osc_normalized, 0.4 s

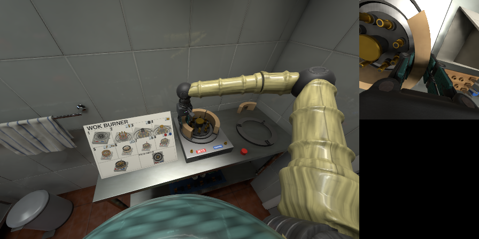R 657 -124 135, 0 0 -100, -10 100 0, 30. Base. Camera 132 -14 679, 71 -11 -69, -16 -99 0

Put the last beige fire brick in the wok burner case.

[0.001, 0.005, -0.067, 0.004, 0.001, -0.014, 0.99, 0.000, 0.000, 0.000]
